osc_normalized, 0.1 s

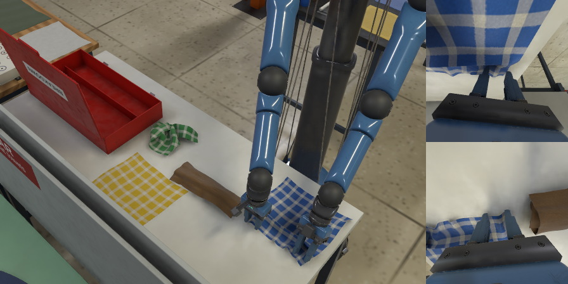R 614 -131 15, 0 0 -100, -40 -92 0, 34. L 686 50 21, 50 -16 -85, 48 87 12, 34. Base. Camera 1490 -24 1305, -66 -20 -72, -31 95 3

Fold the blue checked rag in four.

[-0.003, 0.001, 0.024, 0.002, 0.000, -0.014, 0.27, -0.009, 0.004, 0.021, 0.010, 0.018, -0.006, 0.27, 0.000, 0.000, 0.000]
